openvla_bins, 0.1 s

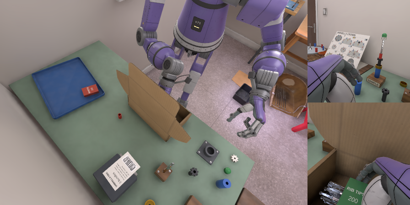R 46 50 720, 14 71 69, -70 56 -43, 71, tips 15 4 124, 24 89 125, 6 90 125, -10 43 56. L 318 92 587, -70 61 37, -25 -69 68, 54, tips 15 -12 124, 24 -81 125, 7 -81 126, -10 -40 66. Base. Camera 686, 11 -52 -85

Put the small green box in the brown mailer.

128 128 128 128 128 128 193 128 127 128 128 129 128 128 129 128 128 127 128 128 128 128 128 128 128 143 128 128 128 128 128 128 128 128 128 128 128 128 128 128 128
